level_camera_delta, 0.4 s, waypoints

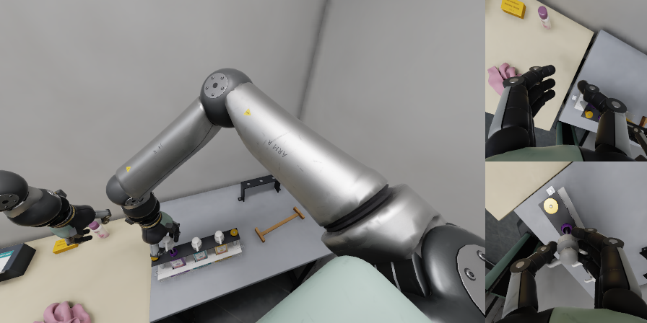R -251 605 273, 2 100 1, 15 -2 99, 30, tips 0 -22 145, 23 17 146, 0 25 148, -23 17 146. L -473 541 297, -17 93 33, 79 -7 61, 35, tips 0 28 144, 23 -25 147, 0 -25 146, -23 -25 146. Base. Camera 1660, 0 66 75, 100 0 0

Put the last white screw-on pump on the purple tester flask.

R499528501500499500486t500505499i500501501m500492498r500500500 L500500500500500500501t500500500i500500500m500500500r500500500 B500500500
